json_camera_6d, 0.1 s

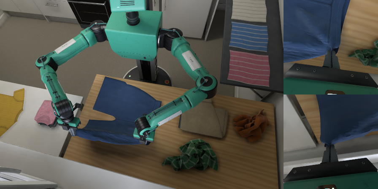R -400 224 1055, -1 76 64, 97 16 -18, 2. L 18 277 1068, 5 58 81, 97 17 -19, 3. Base. Camera 1984, -9 -43 -90
{"right": {"position": [-0.400, 0.224, 1.055], "rotation": [0.243, -0.624, 0.743, 0.970, 0.161, -0.183], "gripper": 0.002}, "left": {"position": [0.018, 0.277, 1.068], "rotation": [0.248, -0.794, 0.555, 0.967, 0.171, -0.188], "gripper": 0.003}, "base": [0.000, 0.000, 0.000]}

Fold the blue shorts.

{"right": {"position": [-0.395, 0.191, 1.046], "rotation": [0.243, -0.638, 0.731, 0.970, 0.162, -0.181], "gripper": 0.000}, "left": {"position": [0.019, 0.264, 1.064], "rotation": [0.250, -0.788, 0.563, 0.967, 0.169, -0.192], "gripper": 0.000}, "base": [0.000, 0.000, 0.000]}
